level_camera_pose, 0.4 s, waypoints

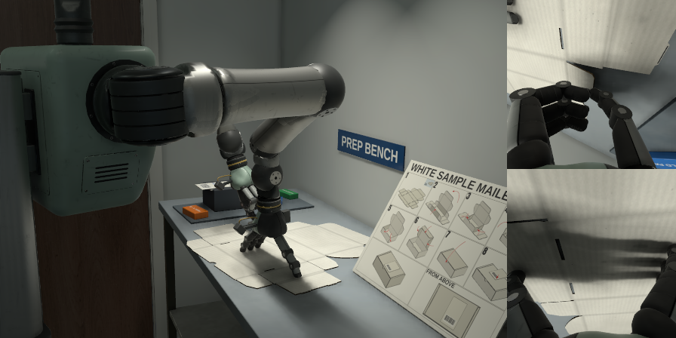R 48 513 1258, 6 100 6, -54 -2 84, 126, tips 0 -103 124, 23 103 128, 0 102 128, -23 103 128. L 2 465 1528, 31 94 -16, -51 30 81, 0, tips 0 5 148, 23 -11 109, 0 -11 108, -23 -11 109. Base. Camera 1391, 0 21 98, 100 0 0
R512628565506600506446498584126t500500500i500500500m500500500r500500500 L500616632531594484449530581000t500500500i500500500m500500500r500500500 B500500500

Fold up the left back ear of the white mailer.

R512632563509600503446502584126t500509507i500482511m500498502r500500499 L506609624531594484449531580000t500490495 B500500501
